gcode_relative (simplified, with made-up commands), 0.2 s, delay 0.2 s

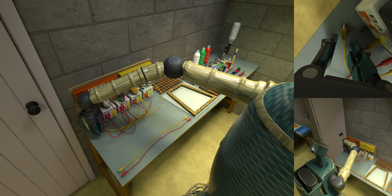R 743 349 37, -7 -5 -100, 57 -82 1, 34. Camera 99 458 762, 63 -46 -63, -59 -81 1

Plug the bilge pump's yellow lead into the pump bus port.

G91 G1 X-6.2 Y-5.0 Z-4.2
